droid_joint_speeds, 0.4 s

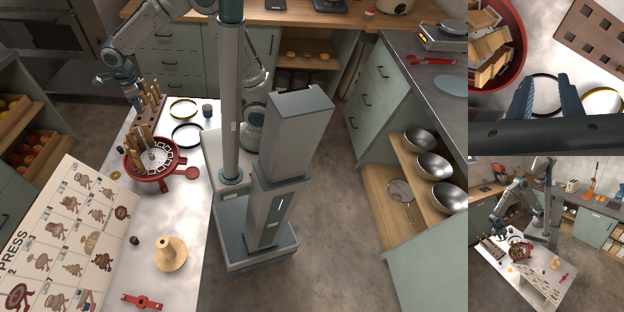R joints -56 21 13 107 -6 53 -34, 252 429 229, 0 0 -100, 97 26 0, 28. Torso joints 499. Base. Camera -516 276 840, 58 -18 -80, -28 -96 1

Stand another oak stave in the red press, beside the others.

[0.50, 0.32, 0.14, -0.28, -0.17, -0.01, -1.35, 0.75, 0.000, 0.000, 0.000, 0.000]
